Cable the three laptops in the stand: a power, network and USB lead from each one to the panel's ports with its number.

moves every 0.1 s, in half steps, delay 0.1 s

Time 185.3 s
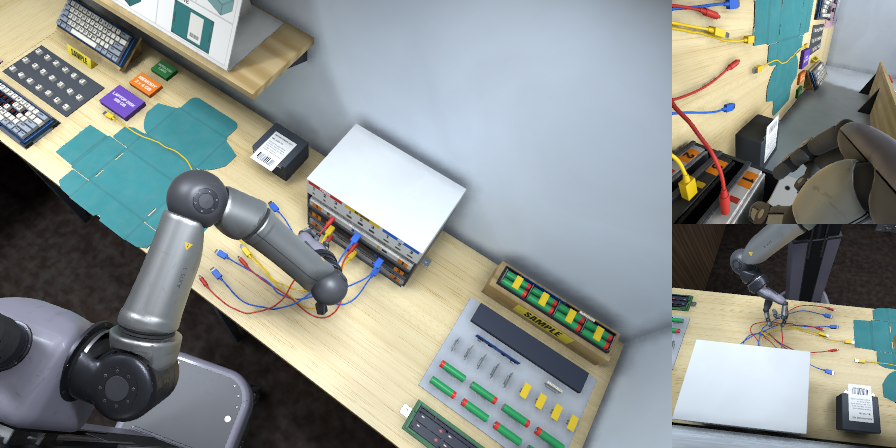C563 R503735357537568563414499551013t512521604i513558605m505536562r492534555e454654337

B511522562
B510521560
B509517550
B506512536
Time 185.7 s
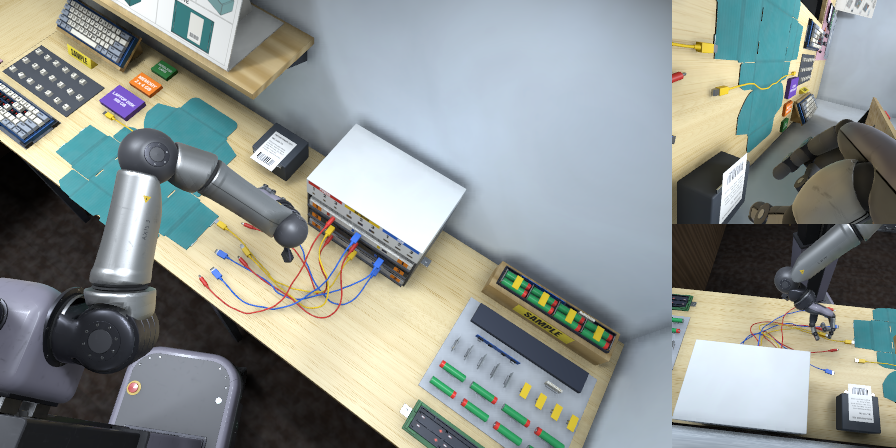C563 R473735387524568569406500533013t512521604i513558605m505536562r492534555e433654354

B503506518
hold
hold
hold
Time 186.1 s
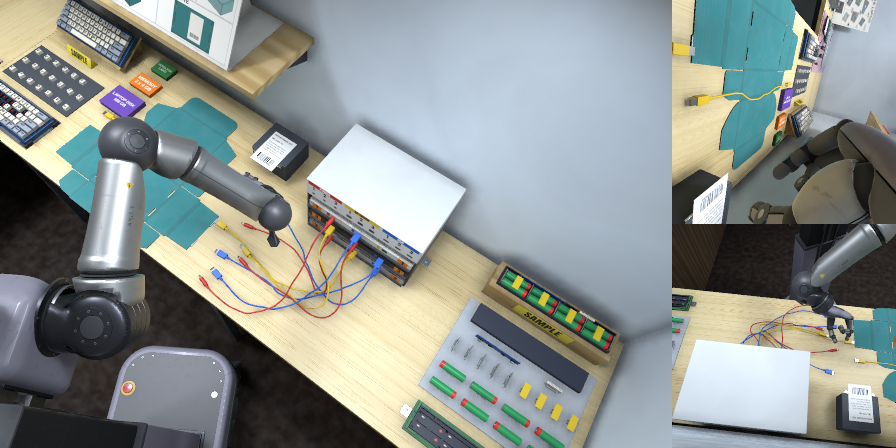C563 R466735392521568570404500529013t512521604i513558605m505536562r492534555e425654360

hold
hold
R490502498500510500500
R483508497501520499500
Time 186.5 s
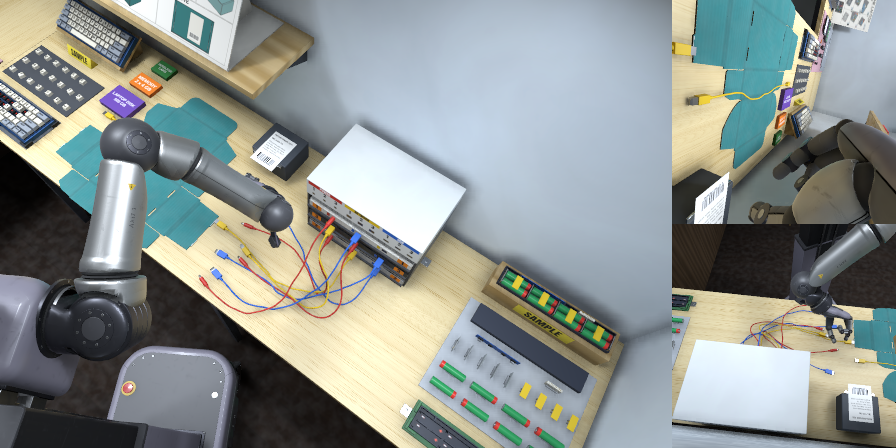C563 R466735392521568570404500529013t512521604i513558605m505536562r492534555e425655359

R473512498503532497500
R465516498501538496500
R462520498501544496500e459474487
R462522498501548496500e478462480
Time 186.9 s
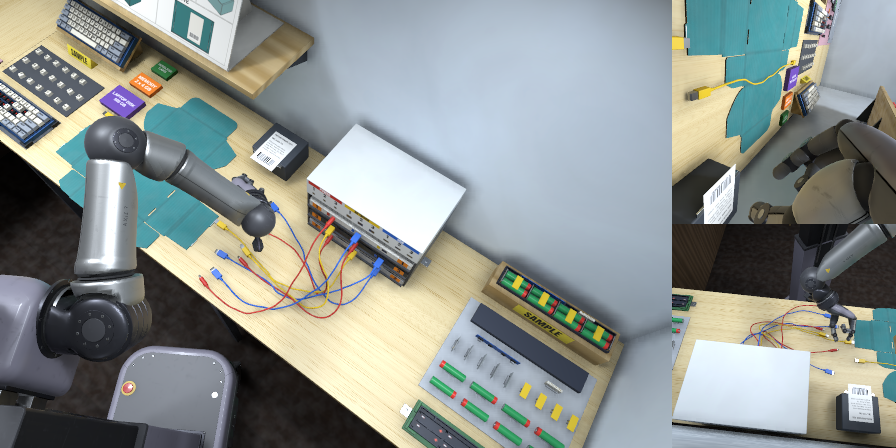C563 R463737392532567567410500543013t512521604i513558605m505536562r492534555e420653359

R462522498503550497500e493454476
R460522497503550497500e495458477
R459522495501550499500e489472483
R459522498500550497500e487480487
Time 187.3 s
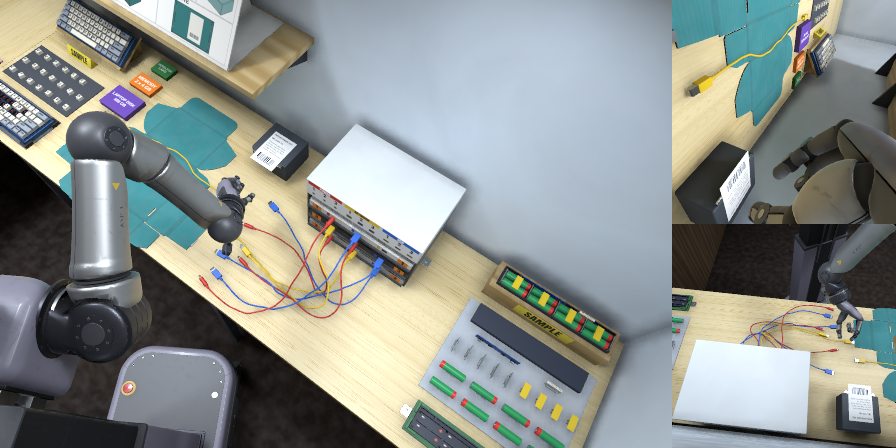C563 R457741391553565555428501569013t512521604i513558605m505536562r492534555e417646356

R460522499501548496500e492486491
R463524499501550496500e499494496
R466524502503550497500e494502500
R467524504503550497500e491510506
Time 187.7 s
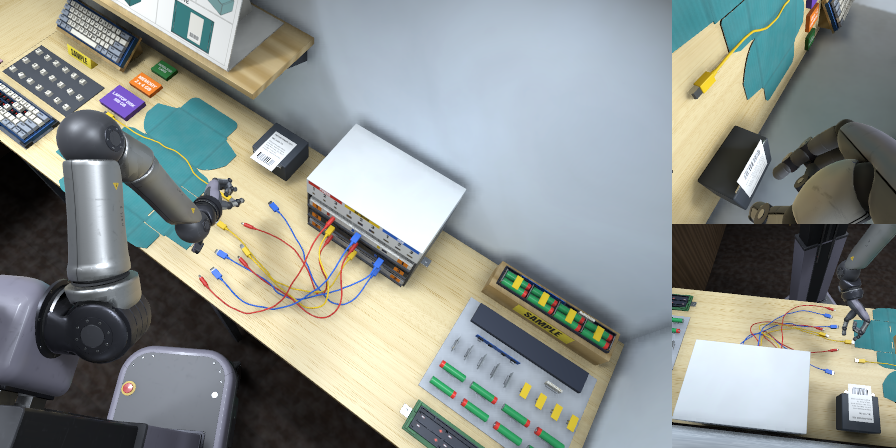C563 R451745391567563538450501587013t512521604i513558605m505536562r492534555e416644354

R470524507503550497500e487516510
R472526508501550499500e491522511
R473526509501550499500e497526514
R474528511501550501500e494530514
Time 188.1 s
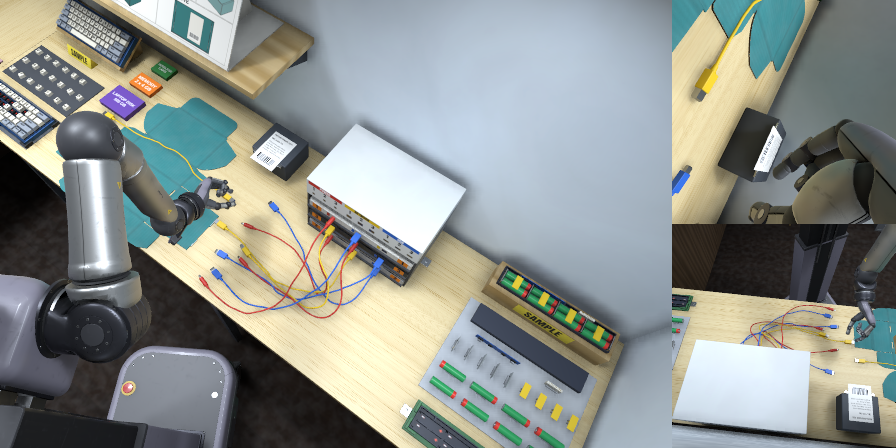C563 R447749392576562518477500597013t512521604i513558605m505536562r492534555e414646355

R476530515503548509500e498530516
R476534521505544517500
R478538527505542523500
R483540531508542526500
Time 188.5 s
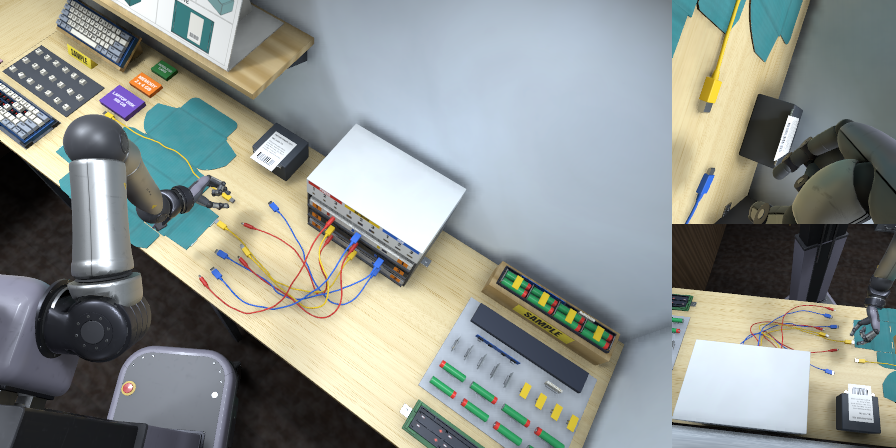C563 R443755394575566499504498600013t512521604i513558605m505536562r492534555e414651358

R488540534508542526500
R491542537508542526500
R492542541507542527500
R495542541507540527500
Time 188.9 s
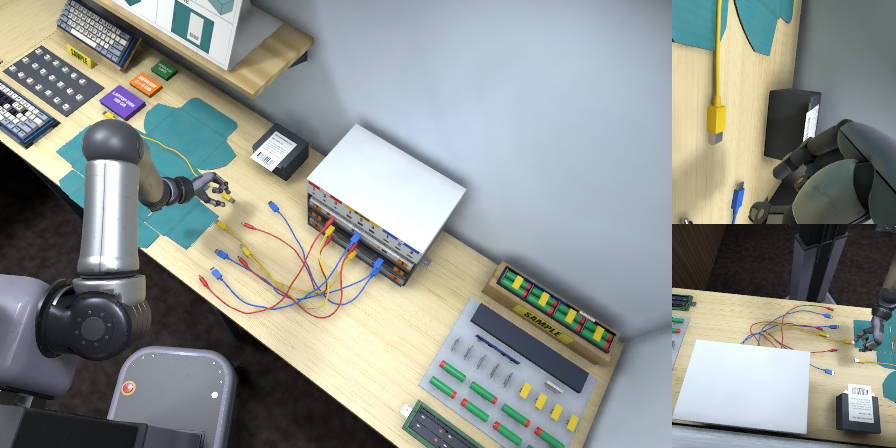C563 R441763399562577485528496596013t512521604i513558605m505536562r492534555e417657361

R494540539508540526500
R497538537508538523500
R495532530505532520500
R497524523504524516500
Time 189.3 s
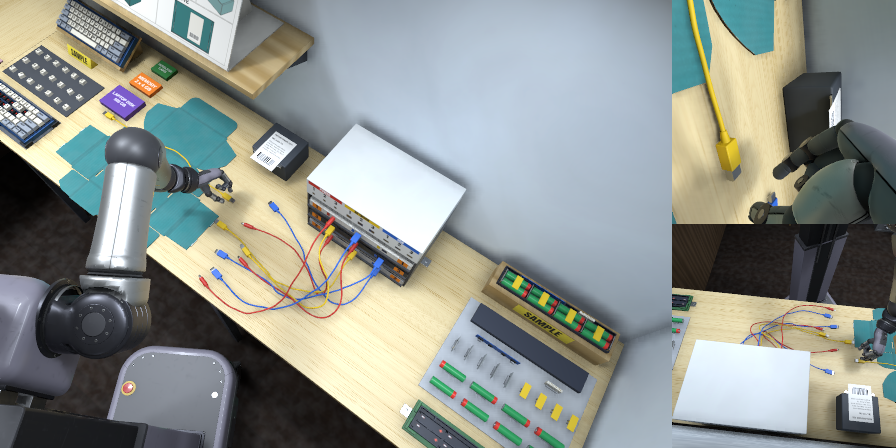C563 R439770406546585475550498587013t512521604i513558605m505536562r492534555e422665363

R498512513504514510500
hold
R499500501
hold
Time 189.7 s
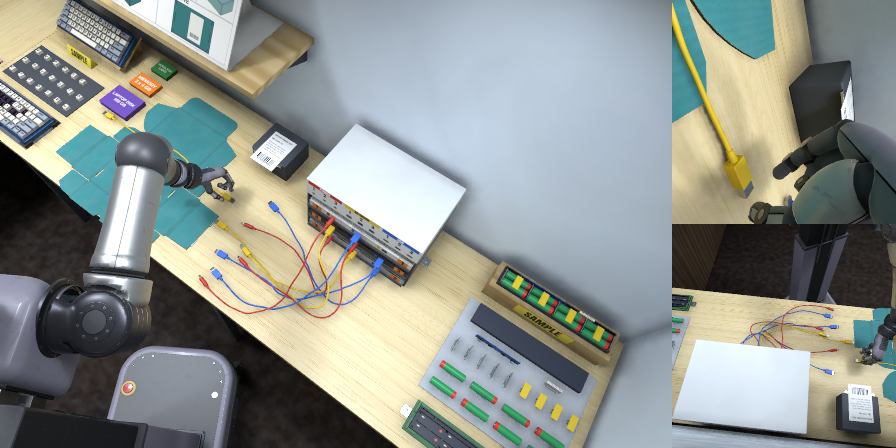C563 R439773408539588473557500582013t512521604i513558605m505536562r492534555e425669364

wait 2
R490506507496500493500
R484514515492500489500
R478520518489498486500
R481520515490498487500
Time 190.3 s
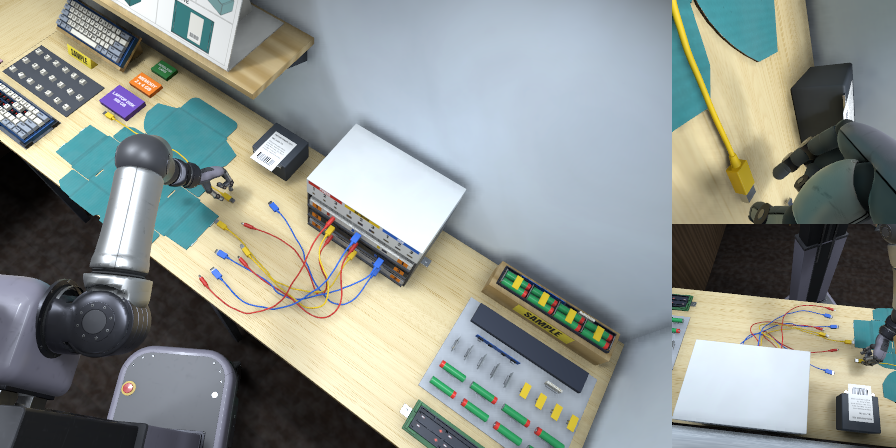C563 R438773409540587472557500582013t512521604i513558605m505536562r492534555e424672364

R487520510
R493520504
R497520500
R499520499
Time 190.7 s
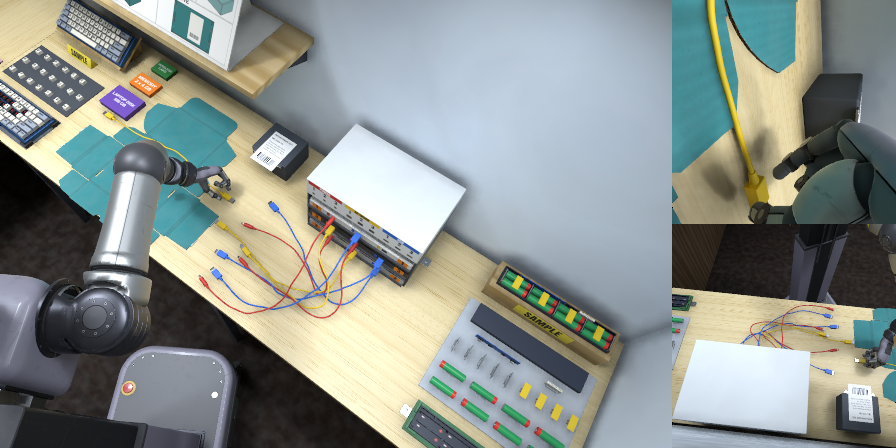C563 R436777411546583468556500583013t512521604i513558605m505536562r492534555e420679365

hold
hold
hold
Rt500501500i500499500
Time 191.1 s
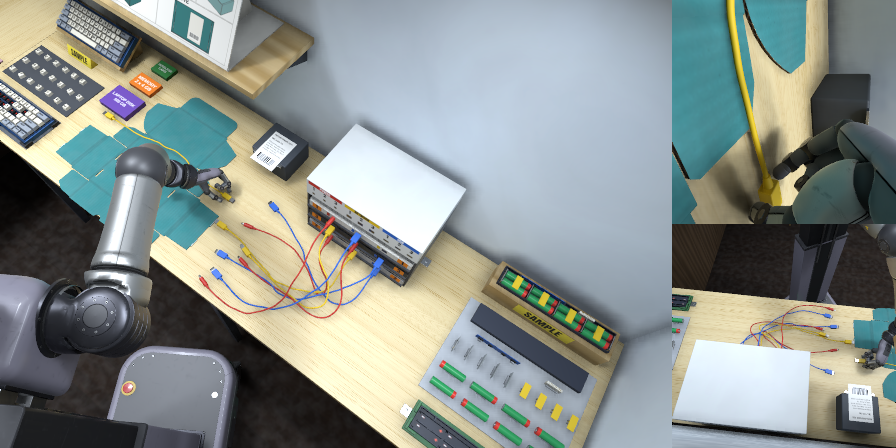C563 R436780412546583468556500583013t512521604i513558605m505536562r492534555e420681365

R499500499t501507499i501494499m500500498r500500499
Rt501508499i501492499m500500497r500500497
Rt501509498i501491498
Rt501507498i501493498m500500497
Rt501506499i501494499m500500497r500500498
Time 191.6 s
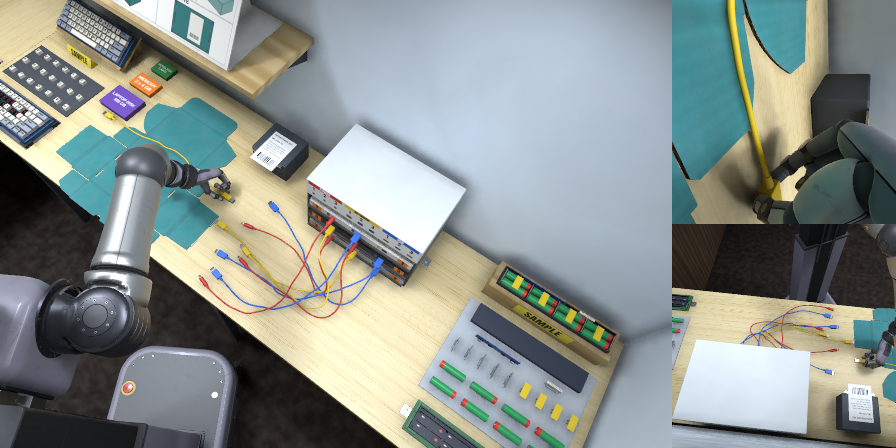C563 R436780412546583468556500583004t513527603i513553604m506536560r492534553e420681365

Rr500500498
R499496499t501506498i501494498m500500497r500500498
R499488499t501509497i501491497r500500498
R500474497t501506498i501494498m500500497r500500498
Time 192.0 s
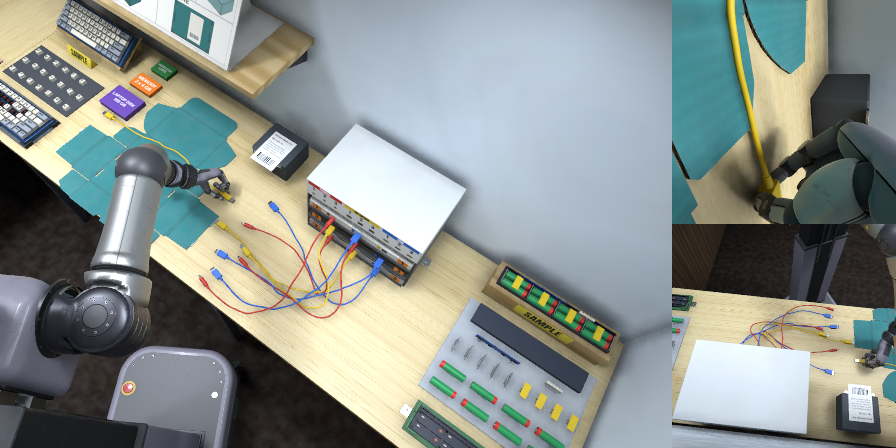C563 R436780412546583468556500583003t513529603i513552604m506536557r492534551e420681365

R501458496r500500498
R503442494t500506499r500501498
R506428489m500501499
R507420485499494496500m500501499
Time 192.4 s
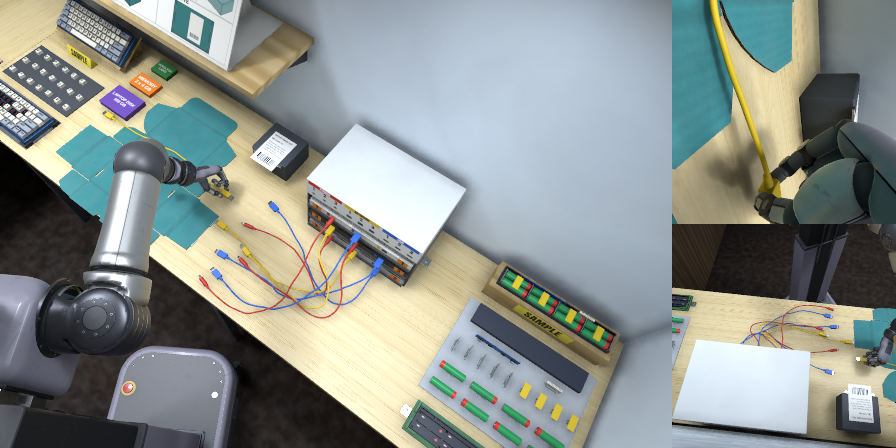C563 R436774411546583468556500583003t513529603i514551604m506536554r492534549e421676365

R507422476497484491500
R508424468496472487500t501507498i501493499m500501499r500501499
R508426459495462486500
R506424452495458483500
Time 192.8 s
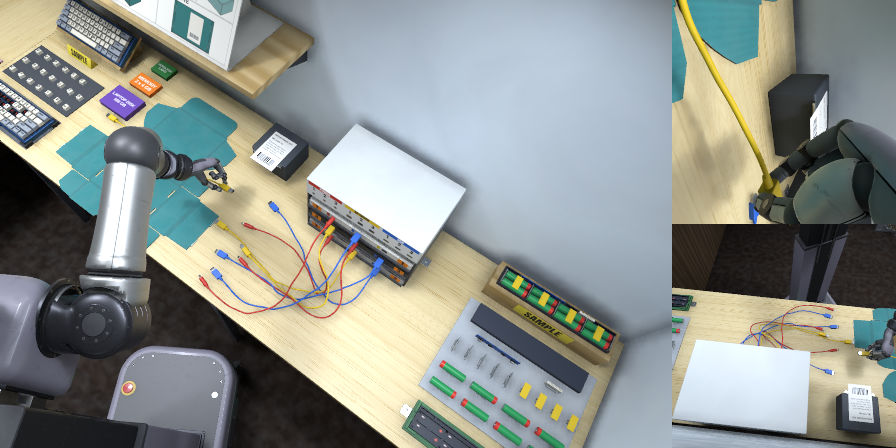C563 R438762408551581471550499587003t513529604i514552604m506538553r492535548e422662362

R508424448493456482500t501508497i501491497
R509424446493456482500
R509428449493458482500
R508436453493462484500
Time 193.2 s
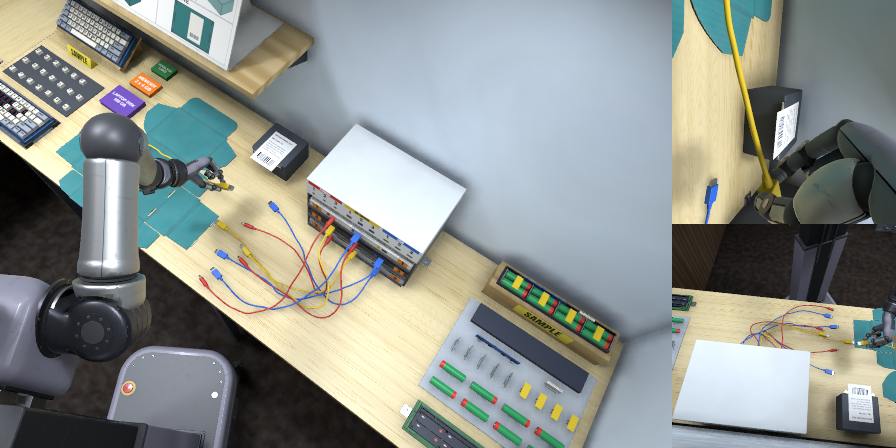C563 R439751402563575482530498596003t513529604i514551605m506538553r492536547e420648356

R508446462496468487500
R505462473497478491500
hold
R499492493
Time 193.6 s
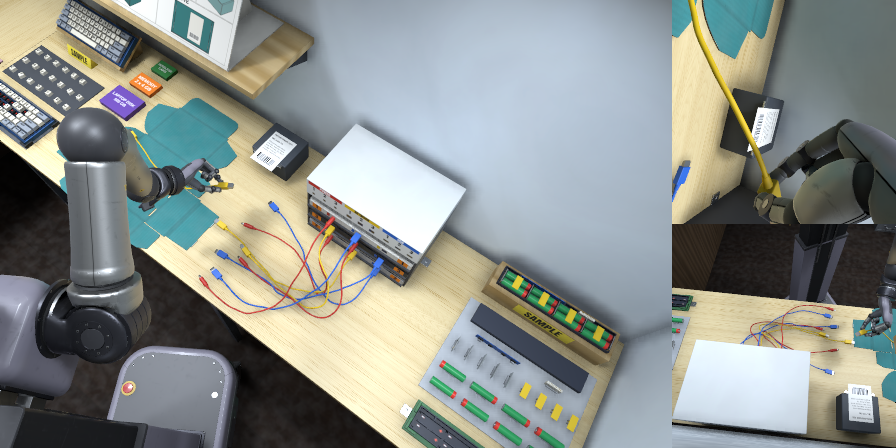C563 R441739394572569496507500600003t513529603i514551605m506538553r492536547e419638350

hold
hold
hold
hold
B499498496
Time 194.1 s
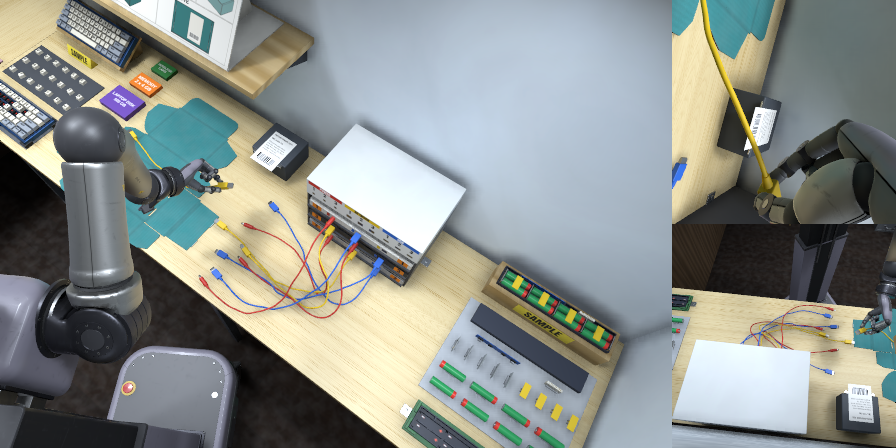C563 R441738394573568496505500600003t513529603i514551605m506538553r492536547e419637349

B496493483
B492487465
B488482450
B486478440
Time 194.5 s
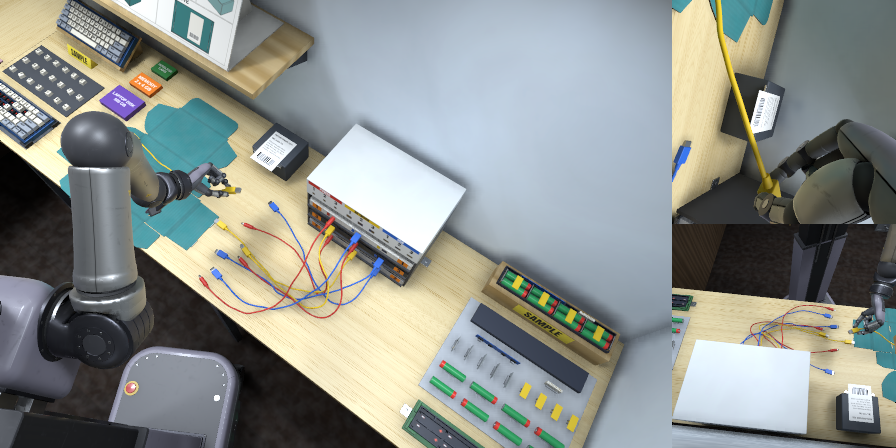C563 R449739389573568492510500599003t513529603i514551605m506538553r492536547e426637345

B486476437
B487478441
B489482451
B492488466
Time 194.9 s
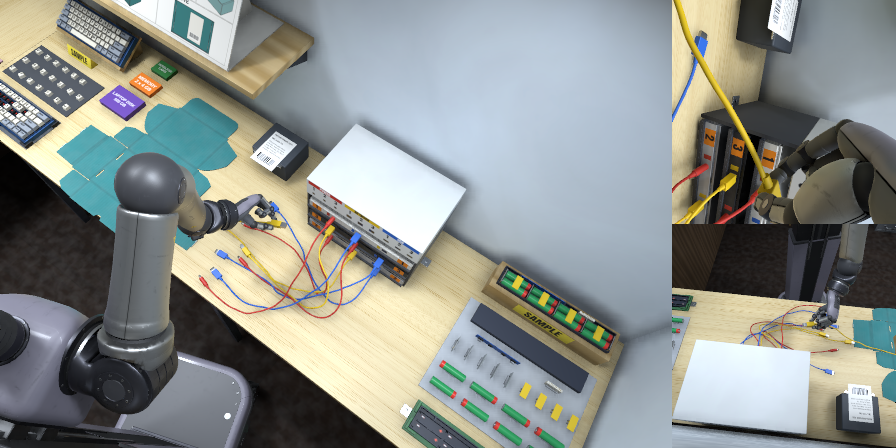C563 R478739367570569480528500596003t513529603i514551605m506538553r492536547e446637329

B496494484
hold
hold
hold
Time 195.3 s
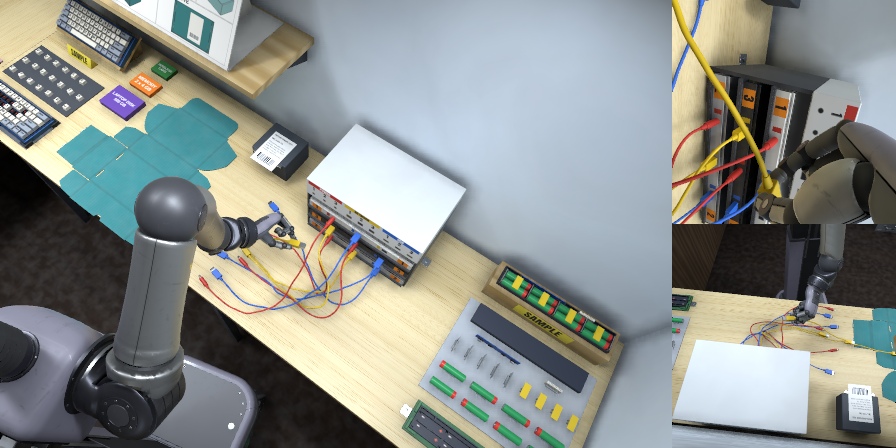C563 R487738358568569475534500594003t513529603i514551605m506538553r492536547e452637322

hold
hold
hold
hold
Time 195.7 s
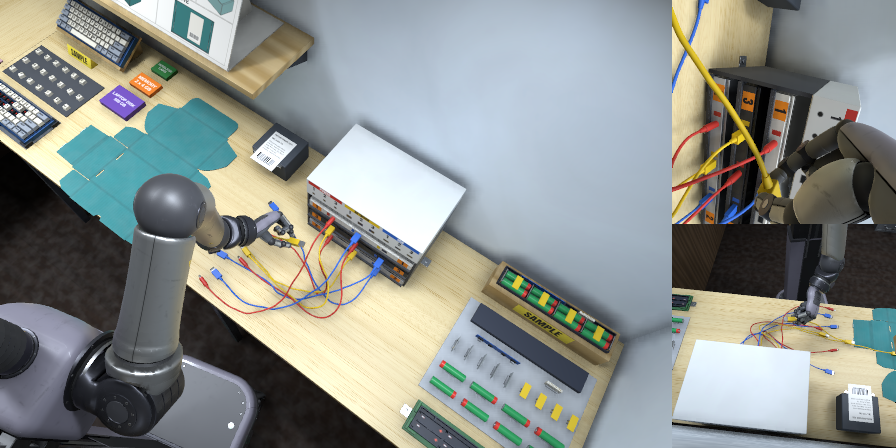C563 R486739359569568475534500594003t513529603i514551605m506538553r492536547e452637322

R506498494501492498500
R514500487500482496500
R526500478500470496500
R533500473501462494500
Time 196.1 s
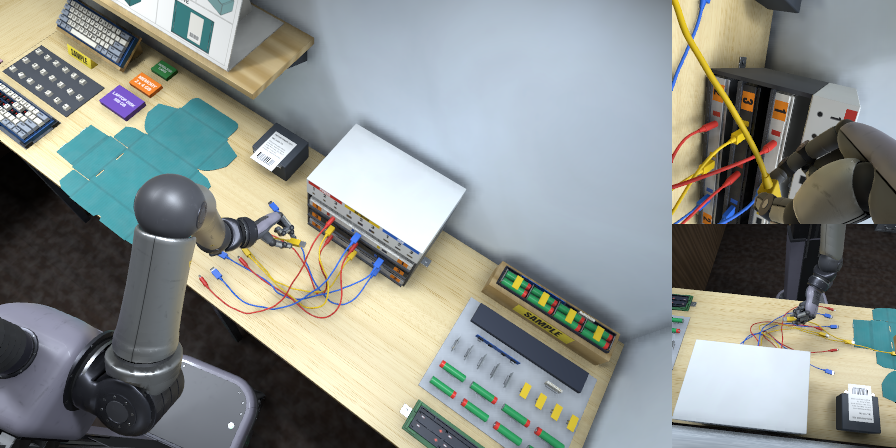C563 R487739358570568477532500595003t513529603i514551605m506538553r492536547e453636322

R537500470501456494500
R538502468501454494500
R539502467501452494500
R539502467502452492500
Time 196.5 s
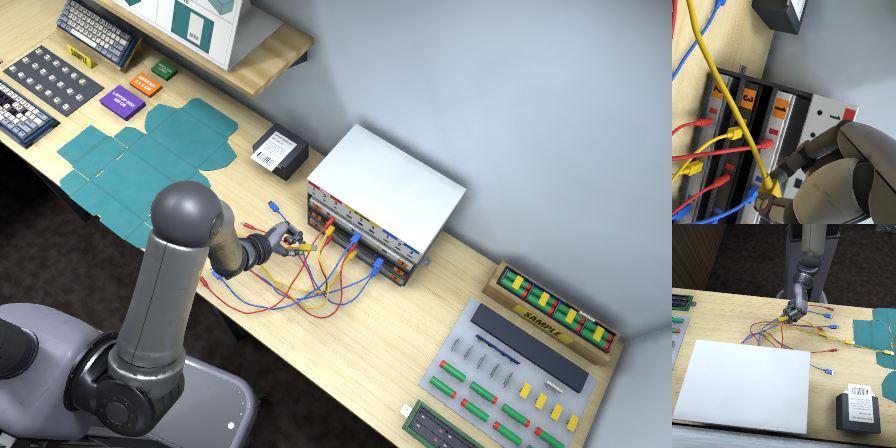C563 R493739355575565493511499599003t513529603i514551605m506538553r492536547e460636319

R539502467502452492500
R538502468502452492500
R537502470501452494500e563508460
R536502472501452494500
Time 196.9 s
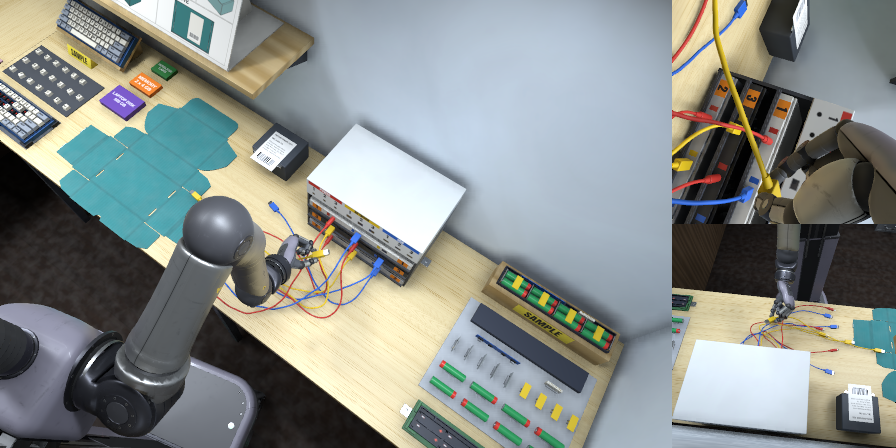C563 R501739349577562517480498598003t513529603i514551605m506538553r492536547e470637314

R537500475501452494500
R537500475500452491500
R537500479500452491500
R538500480498452495500
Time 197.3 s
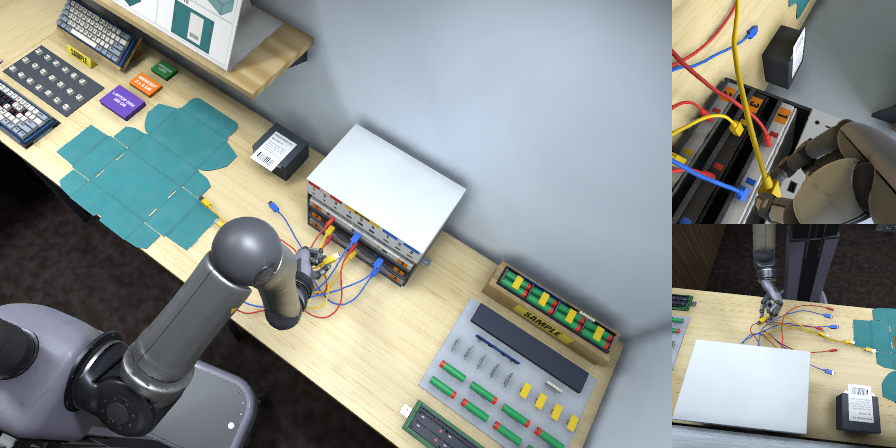C563 R507739346572559536457498590003t513529603i514551605m506538553r492536547e479638307

R550500484493458505500
R564498487483464514500
R574496495477470521500
R576494503473472524500
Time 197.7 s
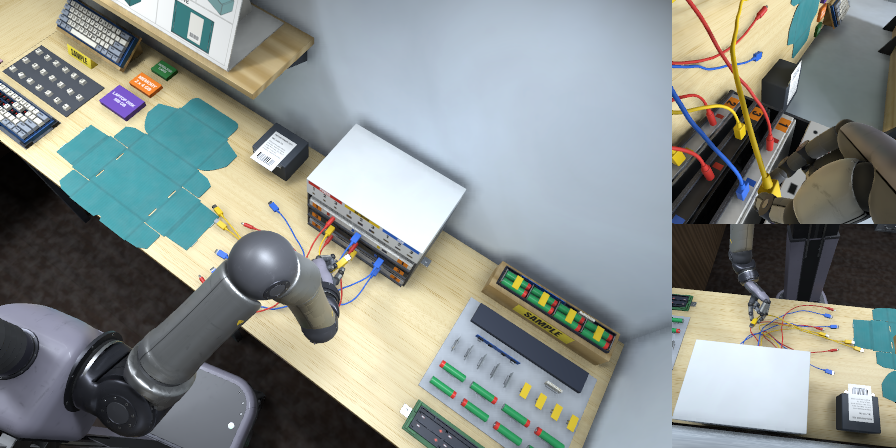C563 R516739343559561553434500575003t513529603i514551605m506538553r492536547e484640304

R575494509470474525500
R570494514471476523500t502510498i501490497
R559496514475482520500t502512497i501488496
R544496511480486516500t502514496i502486495
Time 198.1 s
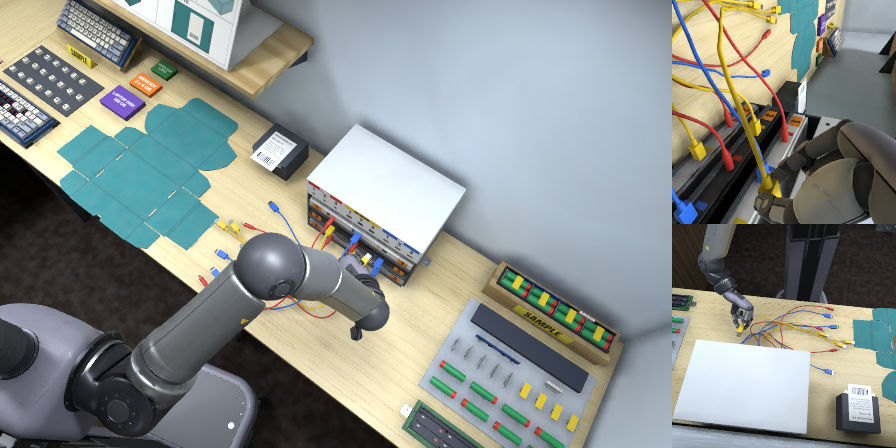C563 R528739344542576550422500563003t513529604i514551605m506538553r492536547e486645306

Rt501512496i502488496
R511496501t500508497i501491497
R500496500499498502500
hold
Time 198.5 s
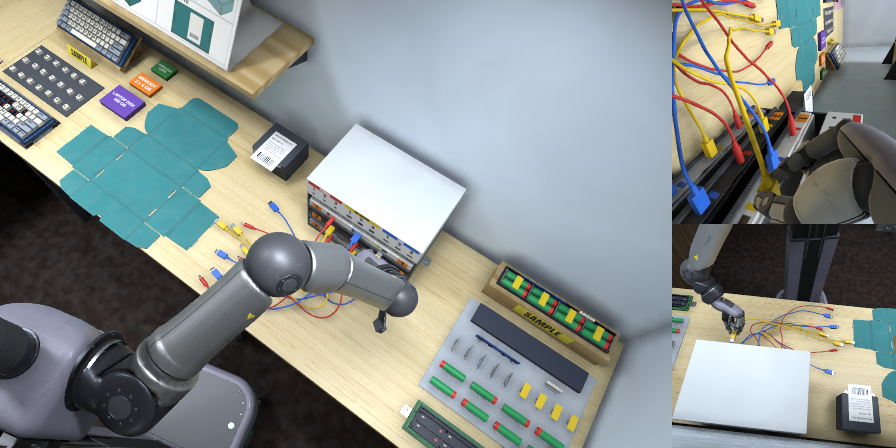C563 R534739346533583546419500558003t514529604i513551605m506538552r492536547e488650308

R497498501
hold
R501512503
R504534509
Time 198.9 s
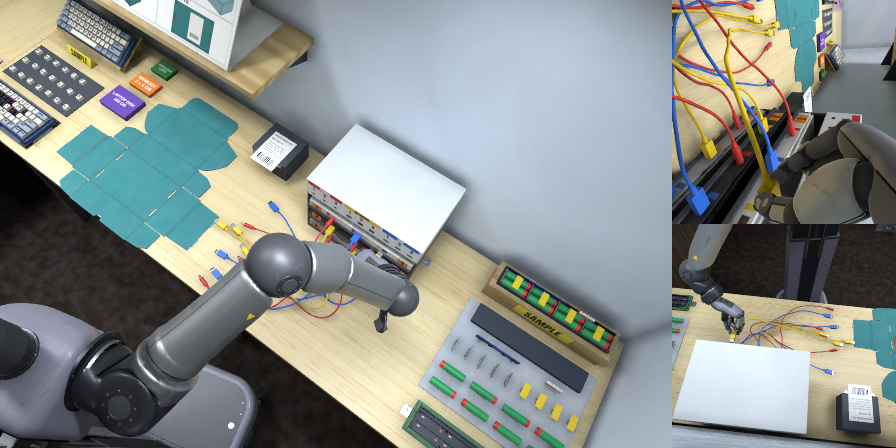C563 R534739346532583546418500558003t513529604i513551605m506538552r492536547e488650308

R508550514
R509552516
R509538516
R507522516
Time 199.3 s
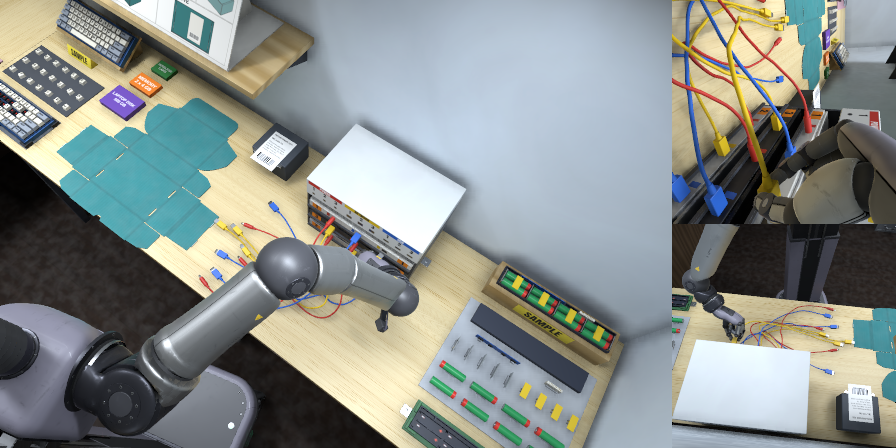C563 R535747348532583546418500558003t513529604i513551605m506538552r492536547e490656309

R507508513
hold
hold
hold
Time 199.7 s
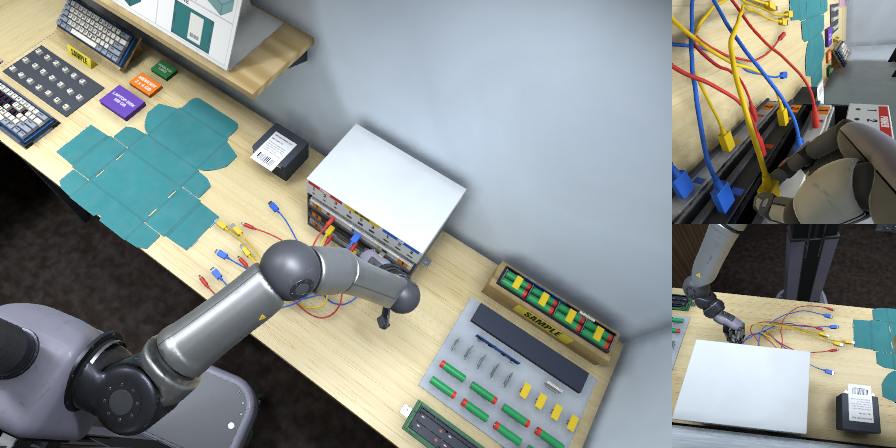C563 R537749350532583546418500558003t513529604i513551605m506538552r492536547e491659310

hold
R499496502
R502496505
R502496508
R502498508
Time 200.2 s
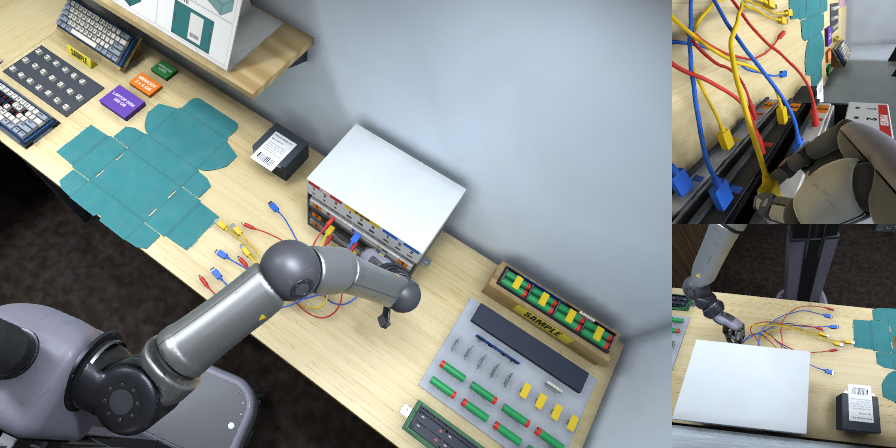C563 R537749351532583546418500558003t513529604i513551605m506538552r492536547e491660310

R502498505
R502498505
R503498504
R503498504
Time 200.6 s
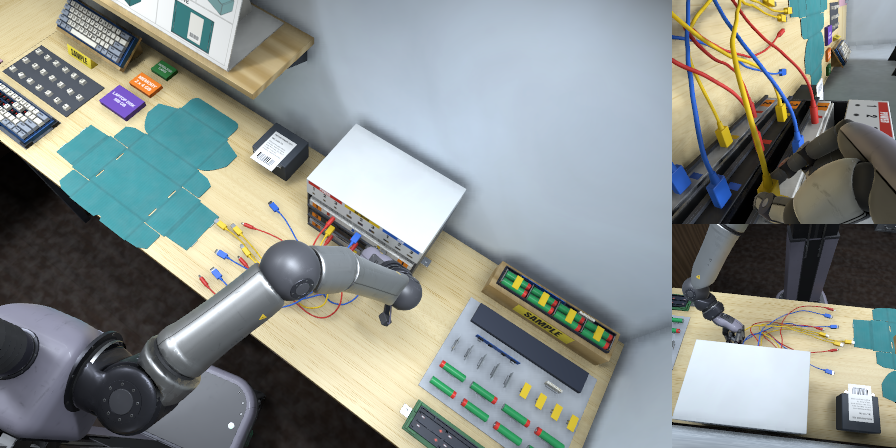C563 R538749352532583546418500558003t514529604i513551605m506538552r492536547e491660310

R503498504t499509497i502490496
Rt499512496i502487495
Rt500514496i503486495
Rt500516495i503484494
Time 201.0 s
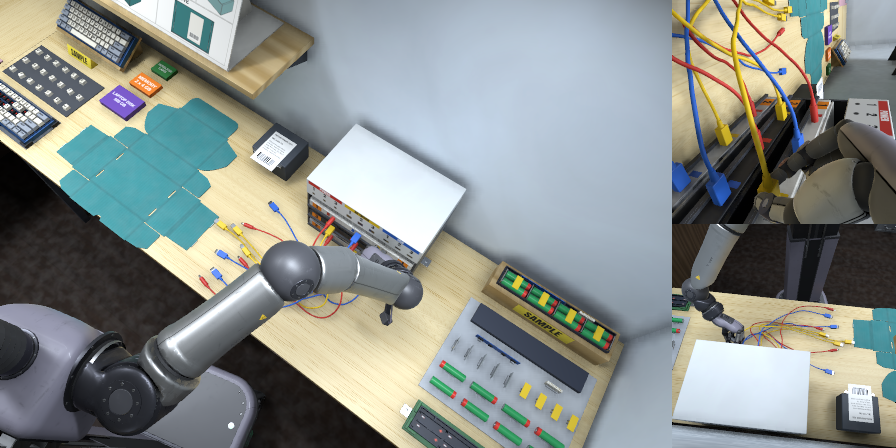C563 R538749352532583546418500558003t513529604i513551604m506538552r492536547e492661311

Rt500518493i503482492
Rt501520492i503480491
R499500502506500494500t503529486i505472485
R499500502517500486500t504531483i507470482
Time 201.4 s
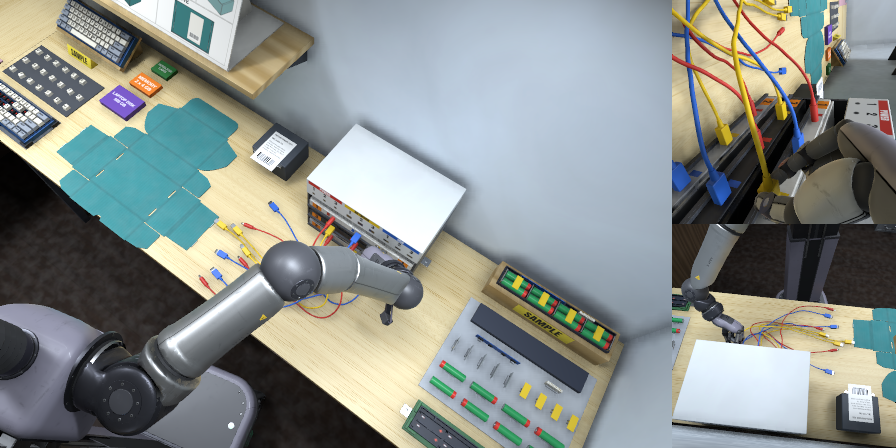C563 R538749352532583546418500558002t513529604i513550604m506538552r492536547e492661310

R499502502529500480500t504532483i507469482
R500504500537498475500
R501504503541498472500t503531483
R503504504541498472500e530514457
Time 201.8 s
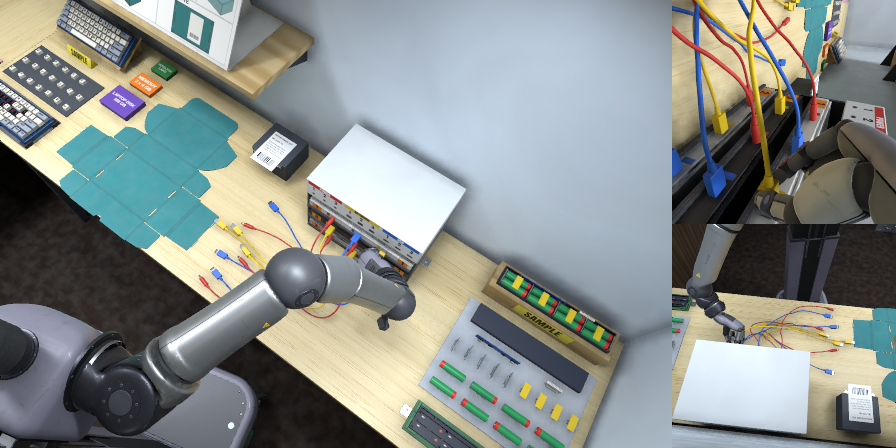C563 R538749352540571558418500557001t514530604i513550604m506538552r492536547e494660307

R503502506534498475500
R507500508524498481500
R508498514515498490500
R512498516
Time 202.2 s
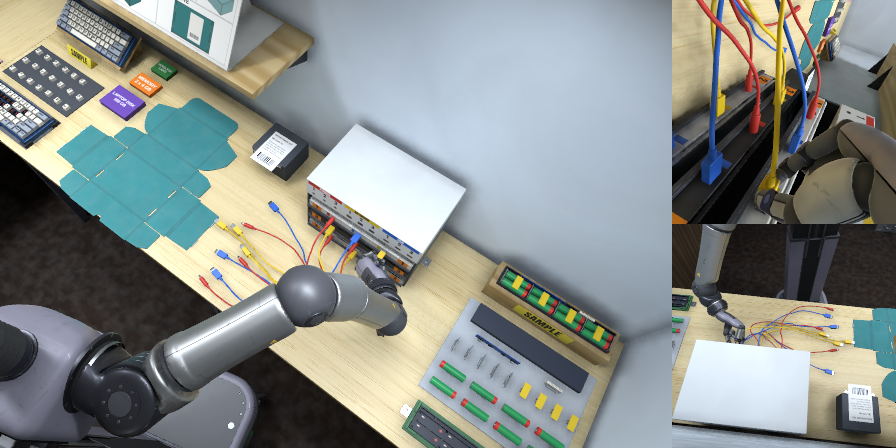C563 R539749353547554570417500556001t514530604i513550605m506538552r492536547e498662302

R513498518504498497500
R511498517
R510498515
hold
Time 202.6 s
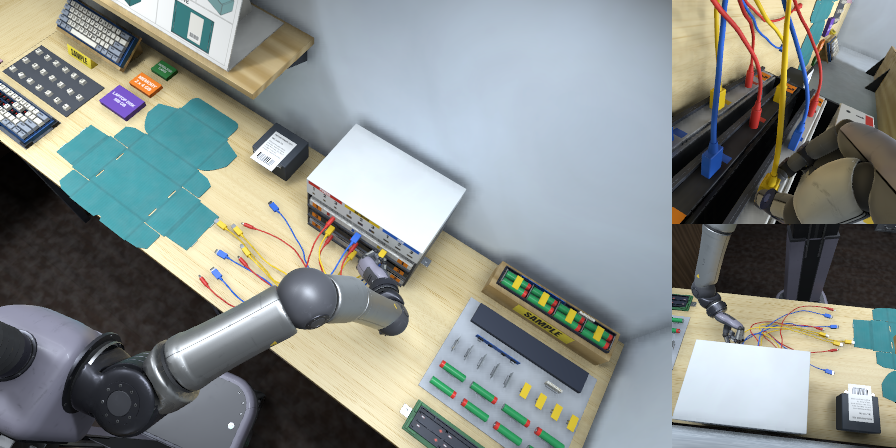C563 R540749354547552571417500555001t514531604i513551605m506538552r492536547e498664301

hold
Rt501530484i507468481
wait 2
R499498506
R492500498t500523489i505475487
R492500498t500508497i502491497
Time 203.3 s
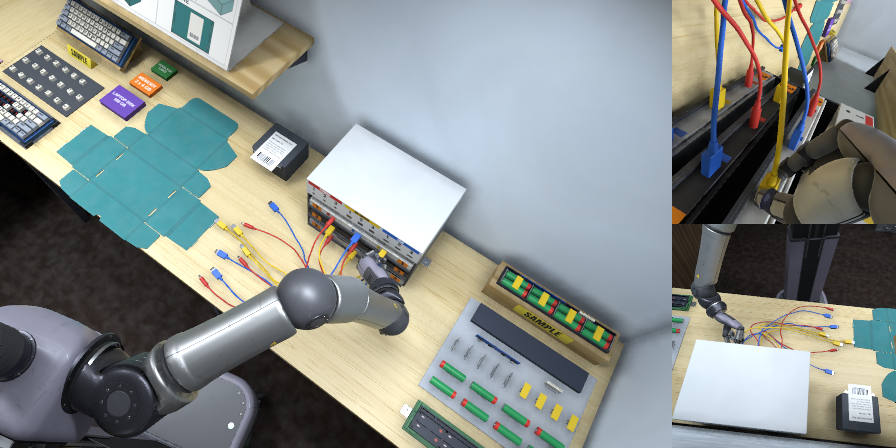C563 R540749354547552571417500555001t515531604i513551605m506538552r492536547e498664301

Rt500499500i500501500
Rt501499500i500502500
Rt501498500i500504500
Ri500503500
